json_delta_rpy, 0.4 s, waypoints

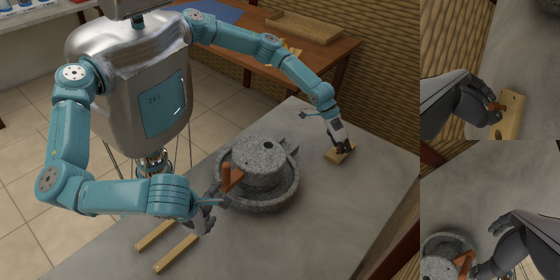R 537 -237 268, -16 89 -43, 8 -42 -90, 77, tips 15 1 124, 21 92 125, 4 93 125. L 669 362 56, 21 32 -93, -83 55 0, 21, tips 15 -29 125, 21 -66 125, 4 -65 125. Base. Camera 788 -561 863, -45 57 -69, 79 61 -1

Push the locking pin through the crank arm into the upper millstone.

{"right": {"thumb": {"thumb_x": 0.0, "thumb_y": 0.7, "thumb_z": -0.1}, "index": {"index_x": 0.0, "index_y": -0.2, "index_z": 0.0}, "middle": {"middle_x": 0.0, "middle_y": -0.2, "middle_z": 0.0}}, "left": {"position": {"x": 0.0, "y": 0.1, "z": 0.0}, "grip": 0.17, "thumb": {"thumb_x": -0.9, "thumb_y": -0.8, "thumb_z": 0.0}, "index": {"index_x": 0.0, "index_y": 6.4, "index_z": 0.0}, "middle": {"middle_x": 0.0, "middle_y": 0.4, "middle_z": 0.3}}, "base": {"forward": 0.1, "left": 0.0, "turn_left": 0.0}}
